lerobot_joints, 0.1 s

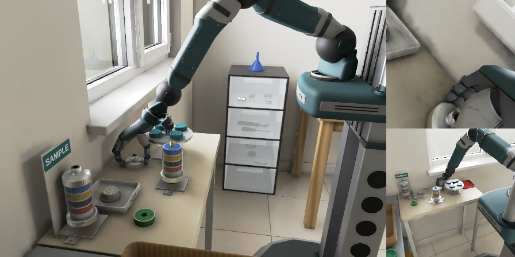R joints -22 58 91 -7 6, 641 258 838, -2 6 -100, 96 30 0, 58, tips 16 9 125, 21 81 125, 4 82 126. Torso joints 701. Base. Camera 281 1068 1281, 19 -91 -36, -98 -21 1
{"j1.pos": -22.2, "j2.pos": 58.2, "j3.pos": 91.4, "j4.pos": -6.8, "j5.pos": 6.3, "grip.pos": 60, "thumb_x.pos": 15.6, "thumb_y.pos": 8.8, "thumb_z.pos": 124.6, "index_x.pos": 21.1, "index_y.pos": 81.3, "index_z.pos": 125.4, "middle_x.pos": 3.7, "middle_y.pos": 82.1, "middle_z.pos": 125.6, "t1.pos": 701.2, "forward.pos": 0.0, "left.pos": 0.0, "turn_left.pos": 0.0}

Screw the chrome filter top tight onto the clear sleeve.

{"j1.pos": -22.2, "j2.pos": 58.2, "j3.pos": 91.4, "j4.pos": -6.8, "j5.pos": 6.3, "grip.pos": 52, "thumb_x.pos": 14.6, "thumb_y.pos": 12.8, "thumb_z.pos": 124.6, "index_x.pos": 21.1, "index_y.pos": 76.3, "index_z.pos": 125.4, "middle_x.pos": 3.7, "middle_y.pos": 77.1, "middle_z.pos": 125.6, "t1.pos": 701.2, "forward.pos": 0.2, "left.pos": 0.0, "turn_left.pos": 0.0}
